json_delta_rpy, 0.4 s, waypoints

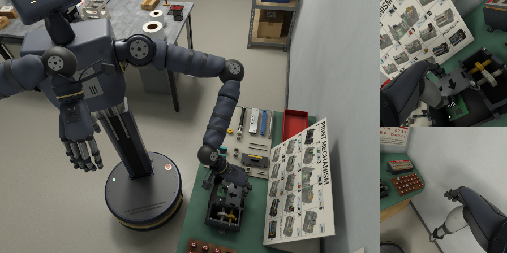R 434 73 476, 0 0 -100, 100 0 0, 96, tips 15 -12 123, 21 106 124, 4 106 125, -13 107 122, -28 104 102. L 469 462 60, 3 1 -100, -47 -88 -3, 50, tips 16 -13 125, 24 -78 125, 7 -78 125, -10 -42 56, -22 -42 51. Base. Camera 861 269 1020, -61 7 -79, 22 97 -8

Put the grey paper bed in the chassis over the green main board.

{"right": {"position": {"x": 0.3, "y": 0.4, "z": -0.1}, "thumb": {"thumb_x": 0.0, "thumb_y": 0.1, "thumb_z": 0.0}}, "left": {"position": {"x": -0.5, "y": -0.4, "z": -1.1}, "rotation": {"roll": -0.1, "pitch": -0.1, "yaw": 0.3}, "grip": 0.56, "thumb": {"thumb_x": -0.1, "thumb_y": 2.8, "thumb_z": 0.0}, "index": {"index_x": 0.0, "index_y": -2.3, "index_z": 0.1}, "middle": {"middle_x": -0.4, "middle_y": -2.3, "middle_z": 0.2}, "ring": {"ring_x": -0.5, "ring_y": 0.5, "ring_z": 0.5}, "little": {"little_x": 0.4, "little_y": 0.0, "little_z": -0.1}}, "base": {"forward": 0.0, "left": 0.1, "turn_left": 0.0}}
